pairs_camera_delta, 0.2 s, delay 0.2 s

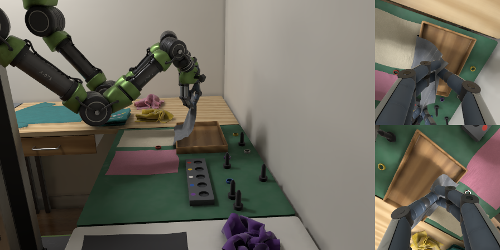R 17 -78 1239, 7 94 33, -73 27 -63, 0, tips 0 -8 145, 12 3 147, -12 4 146. L 10 -140 1372, 7 94 33, 97 -15 21, 0, tips 0 5 146, 12 -2 147, -12 -3 147. Base. Camera 509, -2 -94 -33

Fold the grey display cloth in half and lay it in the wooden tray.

R: position x=+29 y=+13 z=+5 rotation rx=+0.0 ry=-0.1 rz=+0.0 thumb thumb_x=+0 thumb_y=+13 thumb_z=-6 index index_x=+0 index_y=-11 index_z=-5 middle middle_x=+0 middle_y=-9 middle_z=-4 | L: position x=+29 y=+12 z=+6 rotation rx=+0.0 ry=+0.0 rz=-0.2 thumb thumb_x=+0 thumb_y=-16 thumb_z=-8 index index_x=+0 index_y=+12 index_z=-6 middle middle_x=+0 middle_y=+12 middle_z=-6 | base forward=+0 left=+0 turn_left=+0.0
